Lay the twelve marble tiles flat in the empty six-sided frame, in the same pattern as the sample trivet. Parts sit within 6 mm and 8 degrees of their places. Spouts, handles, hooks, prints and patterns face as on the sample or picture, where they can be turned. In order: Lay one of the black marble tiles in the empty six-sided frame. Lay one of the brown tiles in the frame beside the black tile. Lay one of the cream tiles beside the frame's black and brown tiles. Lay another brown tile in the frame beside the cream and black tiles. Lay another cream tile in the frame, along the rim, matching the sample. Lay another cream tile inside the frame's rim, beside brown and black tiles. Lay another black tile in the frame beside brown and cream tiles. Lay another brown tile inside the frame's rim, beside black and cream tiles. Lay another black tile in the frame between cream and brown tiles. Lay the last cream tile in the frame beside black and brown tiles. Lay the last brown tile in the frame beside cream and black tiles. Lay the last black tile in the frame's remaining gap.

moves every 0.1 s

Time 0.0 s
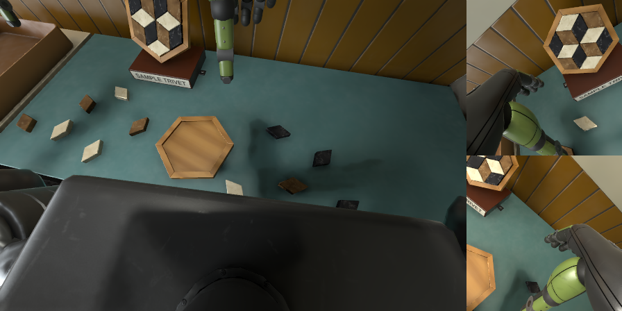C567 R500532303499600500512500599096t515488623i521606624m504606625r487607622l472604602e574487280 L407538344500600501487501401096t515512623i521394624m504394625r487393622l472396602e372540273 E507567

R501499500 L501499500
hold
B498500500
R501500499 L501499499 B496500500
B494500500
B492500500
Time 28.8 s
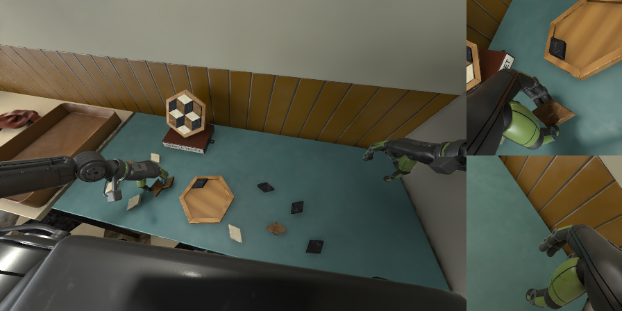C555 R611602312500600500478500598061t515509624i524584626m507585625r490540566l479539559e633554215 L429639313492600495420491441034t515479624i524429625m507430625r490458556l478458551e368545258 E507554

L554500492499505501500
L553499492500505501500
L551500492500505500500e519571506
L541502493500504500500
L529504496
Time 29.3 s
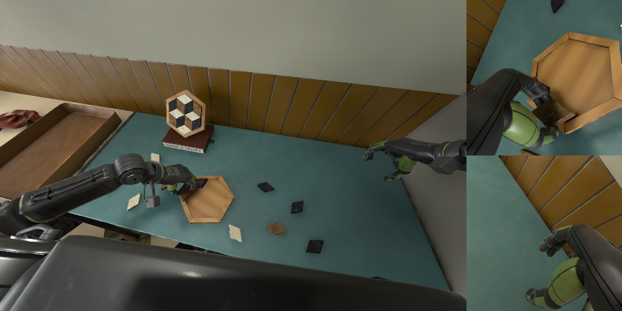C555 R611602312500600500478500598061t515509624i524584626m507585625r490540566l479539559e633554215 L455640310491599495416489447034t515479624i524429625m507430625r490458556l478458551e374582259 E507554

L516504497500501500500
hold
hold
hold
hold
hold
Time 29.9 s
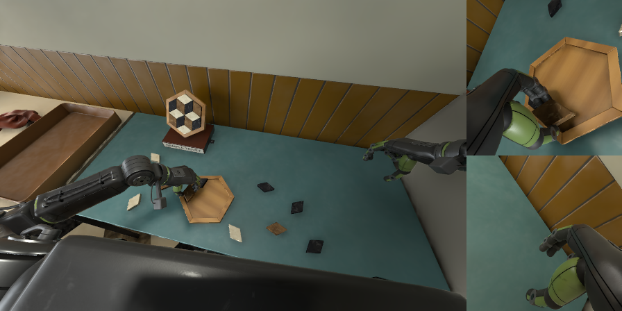C555 R611602312500600500478500598061t515509624i524584626m507585625r490540566l479539559e633554215 L457641309490599495415489448034t515479624i524429625m507430625r490458556l478458551e377587260 E507554

L499500500
L498500500
L498500499
hold
hold
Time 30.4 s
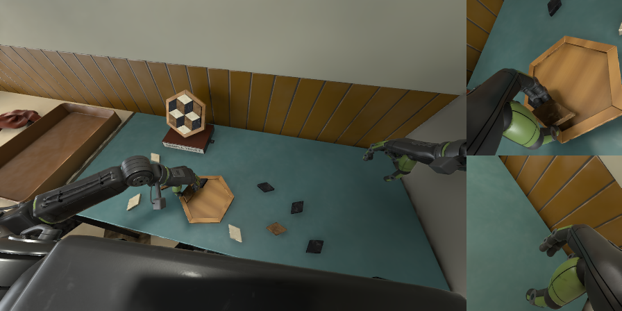C555 R611602312500600500478500598061t515509624i524584626m507585625r490540566l479539559e633554215 L457641309490599495415489448034t515479624i524429625m507430625r490458556l478458551e377587260 E507554

L499505498500501501500
L498510497501503501500
L499509498
L499506499
L500507499
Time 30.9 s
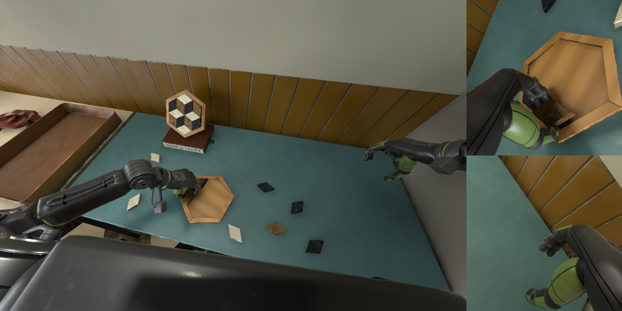C555 R611602312500600500478500598061t515509624i524584626m507585625r490540566l479539559e633554215 L457645309489599496414489450034t515479624i524429625m507430625r490458556l478458551e377588259 E507554

L499509500
L499509500
L499507500
L499504499
L499502500
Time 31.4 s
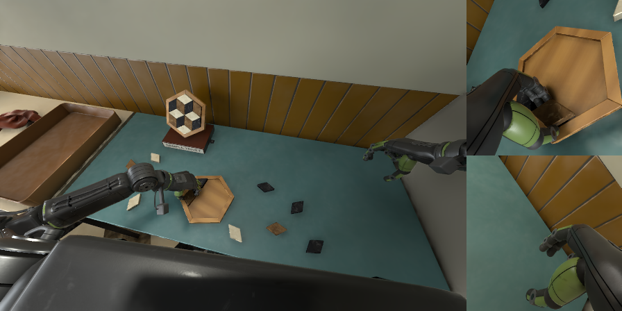C555 R611602312500600500478500598061t515509624i524584626m507585625r490540566l479539559e633554215 L456649309489599496414489450034t515479624i524429625m507430625r490458556l478458551e378590258 E507554

L499500500
Lt500491498i500504499m500506498r500499500
L498499499t500497500i500501500m500502500
Lt500501500i500499500m500499500r500501500
L498499499t500503500i500496500m500496500r500501500
L499498499t500504500i500495500m500495500
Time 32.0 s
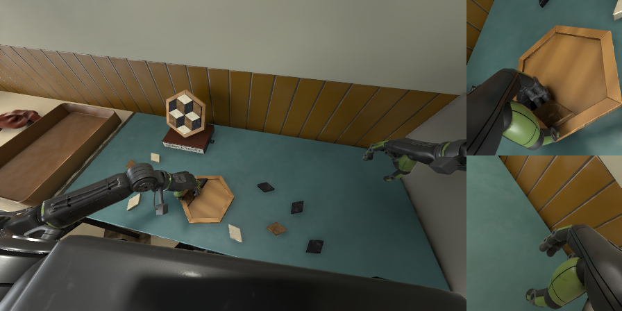C555 R611602312500600500478500598061t515509624i524584626m507585625r490540566l479539559e633554215 L456649309489599496414489450037t515481625i524429625m507429626r490458556l478458551e377589258 E507554

L499491499
L498483501t500501500m500497500r500500503l500500502
L489478510500501499500r500501504l500501503
L478477521500503499500r500501508l501502506
L467484531500505498500r500501506l500501503
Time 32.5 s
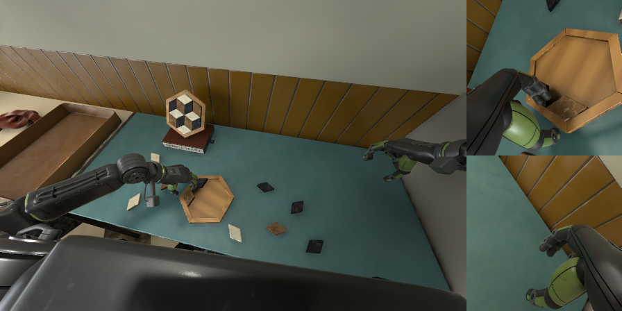C555 R611602312500600500478500598061t515509624i524584626m507585625r490540566l479539559e632554215 L453642312490599496413490451044t515484624i524424625m507424626r490459559l478459553e374582260 E507554

L461492537501506497500
L459497539501506497500r500500502l500500502
L459499539501506497500r500500502
L459500538501507497500
L460500537501507498500l500500502
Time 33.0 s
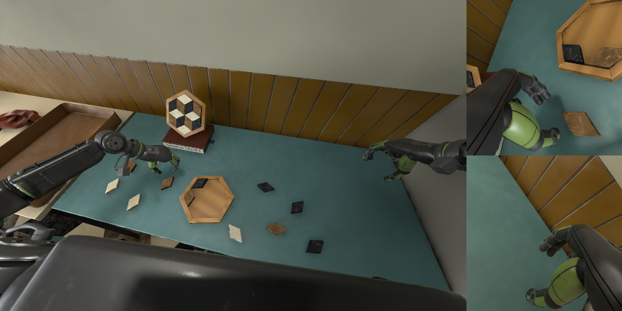C555 R612602312500600500478500598061t515509624i524584626m507585625r490540566l479539559e633554215 L432639332495600498408494461044t515483624i524424625m507424626r490460565l478460557e374578263 E507554

L460499538501507498500
L460501538500507498500
L462507535500506498500
L466513531501505499500l501501501
L477517520501503500500
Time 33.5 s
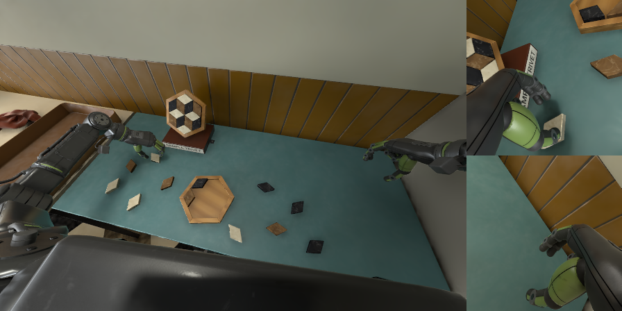C555 R612602312500600500478500598061t515509624i524584626m507585625r490540566l479539559e633554215 L410642353500600500404500473044t515483624i524424625m507424626r490460566l478460559e383586276 E507554

L487518510
L494512503500501501500
hold
hold
hold
hold
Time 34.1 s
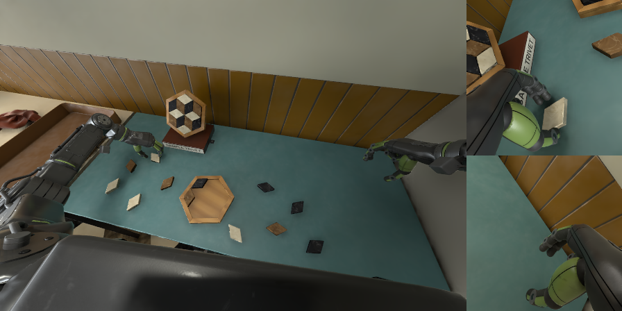C555 R612602312500600500478500598061t515509624i524584626m507585625r490540566l479539559e633554215 L407647356500600500403500475044t515483624i524424625m507424626r490460566l479461560e386588281 E507554

L501504499
L501509498
L501512498
L500511499
L500508499
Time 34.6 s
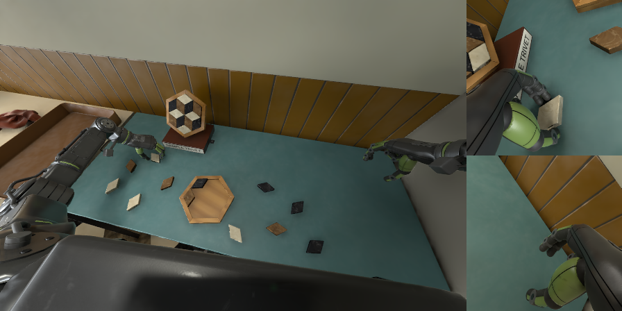C555 R612602312500600500478500598061t515509624i524584626m507585625r490540566l479539559e633554215 L407651356500600500403500475044t515483624i524424625m507424626r490460566l479461560e388590281 E507554

Lt500494500i500505500m500506500
L500500500t500490500
Lt500495500i500505500
L500499500t499500500i500501500m499501500
L499498500t500496499i500503500m499503499l500500499
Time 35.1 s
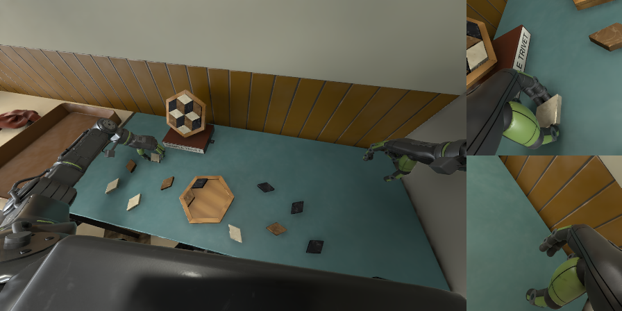C555 R611602312500600500478500598061t515509624i524584626m507585625r490540566l479539559e633554215 L407653356500600500403500475037t515480625i524428626m507428626r490460566l479461560e388591281 E507554

L499492499t501491498i499504499m499505498r500500497l500500498
L501484499t501487498i499505499m500506498l501500497
L505473496500499501500r500500497
L512466491500498502500t501488498i500506499m500506499r500500497l501499497
L524473481499497503500r500500497
